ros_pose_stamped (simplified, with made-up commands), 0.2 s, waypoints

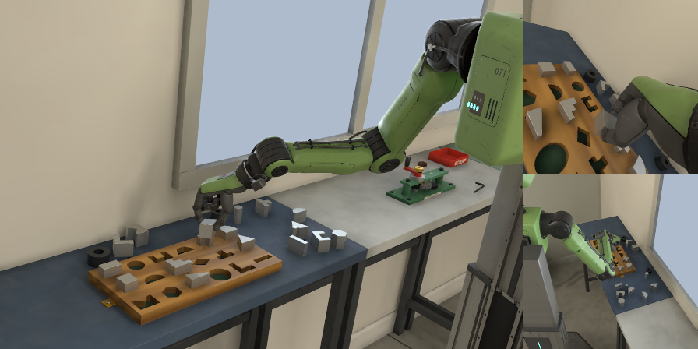R 461 -400 120, 9 -7 -99, 78 -62 11, 12, tips 15 29 124, 15 65 125, 6 45 63, -10 43 56. Camera 940 860 786, -40 -84 -37, -92 38 12
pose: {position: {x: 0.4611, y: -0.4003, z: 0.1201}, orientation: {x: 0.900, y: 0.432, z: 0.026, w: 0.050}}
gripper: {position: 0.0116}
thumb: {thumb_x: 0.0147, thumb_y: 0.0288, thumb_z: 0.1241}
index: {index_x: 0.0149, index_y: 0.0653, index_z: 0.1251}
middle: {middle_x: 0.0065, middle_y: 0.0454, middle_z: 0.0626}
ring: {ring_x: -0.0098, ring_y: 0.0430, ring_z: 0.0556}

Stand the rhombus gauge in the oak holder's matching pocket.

pose: {position: {x: 0.4704, y: -0.3959, z: 0.1209}, orientation: {x: 0.892, y: 0.448, z: 0.028, w: 0.055}}
gripper: {position: 0.0000}
thumb: {thumb_x: 0.0171, thumb_y: 0.0466, thumb_z: 0.1182}
index: {index_x: 0.0181, index_y: 0.0469, index_z: 0.1194}
middle: {middle_x: 0.0065, middle_y: 0.0455, middle_z: 0.0625}
